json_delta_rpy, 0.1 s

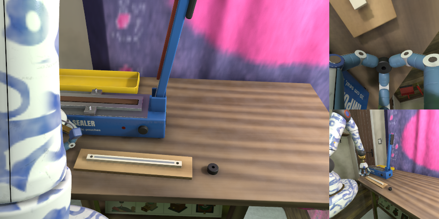R 355 158 3, 1 0 -100, -67 75 -1, 20, tips 0 -19 131, 16 8 131, -15 9 131. Base. Camera -34 -162 527, 75 12 -65, 18 -98 3

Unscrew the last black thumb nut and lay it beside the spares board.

{"arm": {"grip": 0.04, "thumb": {"thumb_x": 0.0, "thumb_y": -1.4, "thumb_z": 0.9}, "index": {"index_x": 2.2, "index_y": 1.3, "index_z": 1.2}, "middle": {"middle_x": -2.0, "middle_y": 1.0, "middle_z": 1.0}}}
